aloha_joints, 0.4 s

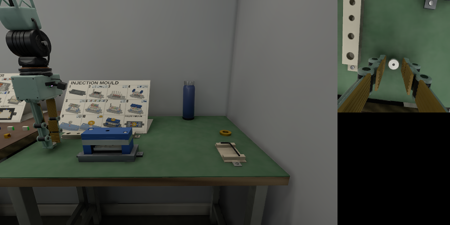R joints 5 47 120 -1 13 87, 679 -55 819, 0 0 -100, -100 2 0, 38. Torso joints 167. Base. Camera 97 -494 1089, 96 -1 -28, -1 -100 -1
[0.083, 0.818, 2.102, -0.009, 0.222, 1.511, 0.21, 0.167, 0.000, 0.000, 0.000]

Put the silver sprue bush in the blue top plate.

[0.083, 0.818, 2.103, -0.009, 0.222, 1.511, 0.10, 0.167, 0.000, 0.000, 0.000]
